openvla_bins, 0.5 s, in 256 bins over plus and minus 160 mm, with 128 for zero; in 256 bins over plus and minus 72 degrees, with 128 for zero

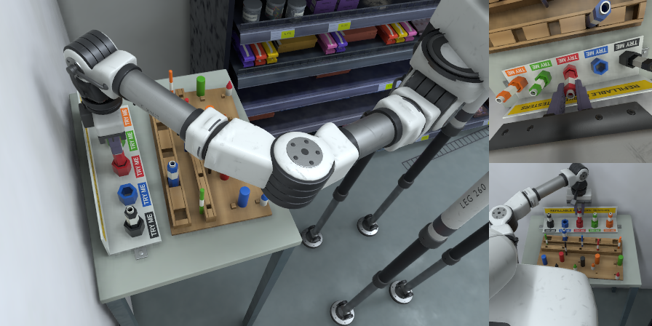R -262 -41 806, -10 57 82, 33 80 -51, 19. Base. Camera 776, 11 -56 -82

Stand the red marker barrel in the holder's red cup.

126 141 147 128 128 128 22 128 128 128
